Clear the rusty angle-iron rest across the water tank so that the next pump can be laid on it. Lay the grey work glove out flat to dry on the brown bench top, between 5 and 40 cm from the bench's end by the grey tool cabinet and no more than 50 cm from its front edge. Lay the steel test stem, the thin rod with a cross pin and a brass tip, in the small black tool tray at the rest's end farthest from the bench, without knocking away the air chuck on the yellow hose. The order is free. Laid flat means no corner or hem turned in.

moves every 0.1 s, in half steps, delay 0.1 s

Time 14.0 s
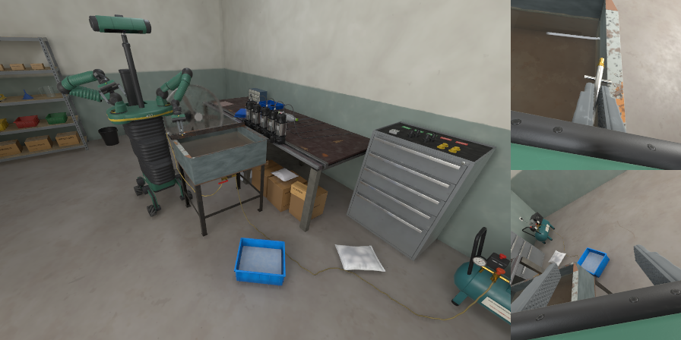C531 R264589626565550443425530441110e146579667 L345668675526575440408500461009e348562772

L461500469500512500500
L484498489
hold
L501496504
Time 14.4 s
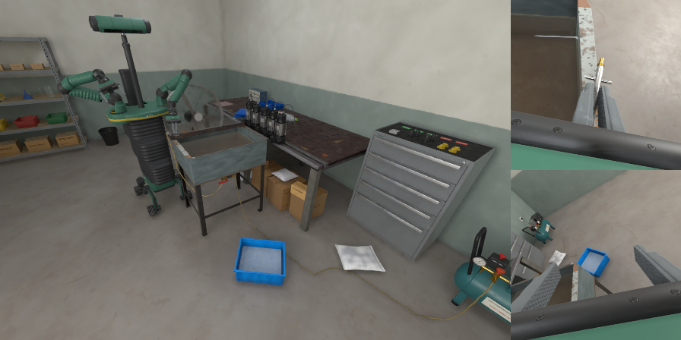C531 R264589626565550443425530441110e146579667 L338668669521576438405500468009e349564763

hold
hold
hold
hold
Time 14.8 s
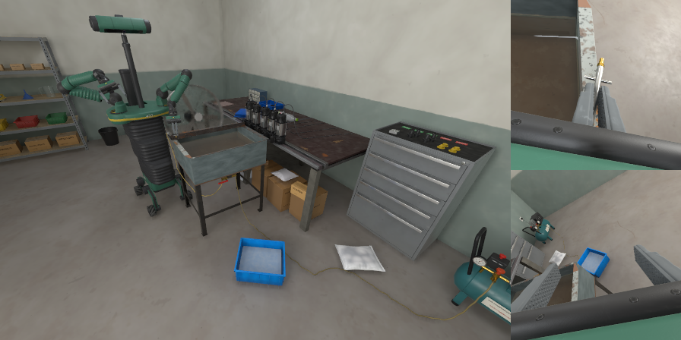C531 R264589626565550443425530441110e146579668 L338668669521576438405500468009e349564763

L501498504
hold
L501498504
hold
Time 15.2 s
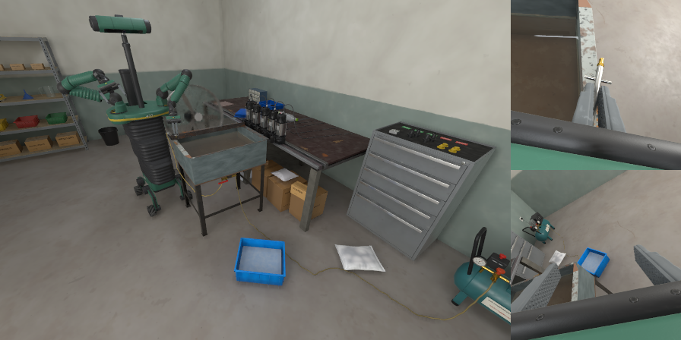C531 R264589626565550443425530441110e146579668 L338668669521576438405500468009e349564763

hold
hold
B497501504
B490502517
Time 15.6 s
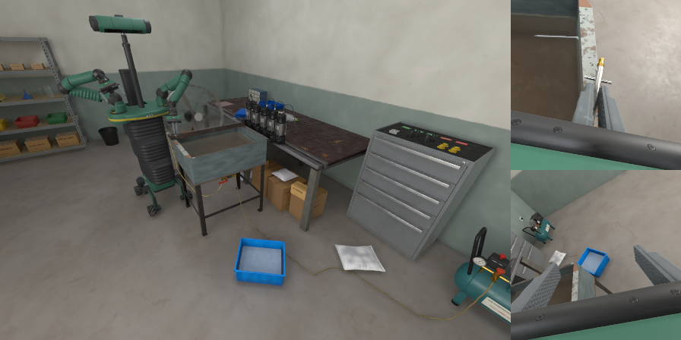C531 R264589626565550443425530441110e146579668 L338668669521576438405500467009e349564764

B480503534
B471504549
B465505558
B463505561
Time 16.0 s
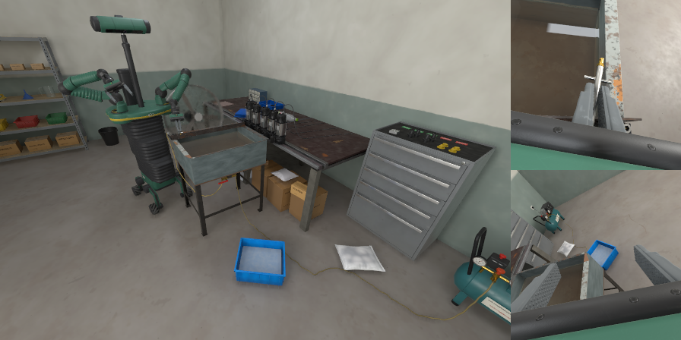C531 R273589638571550451432530433110e149579666 L341668690528576441410500457009e342564781

B465505558
B470504549
B479503534
B490501517
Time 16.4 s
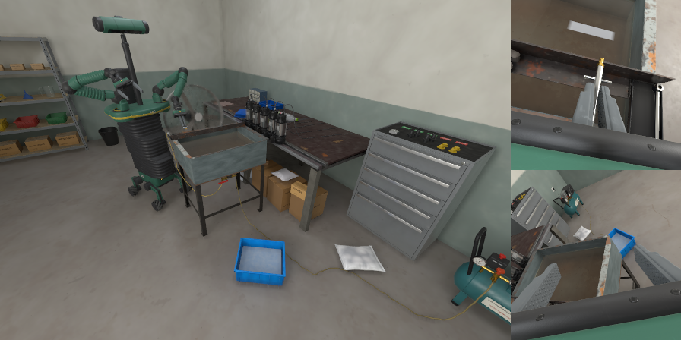C531 R281588659578550463444530423110e156579665 L341668720537575446418500443009e326564811

hold
hold
hold
hold
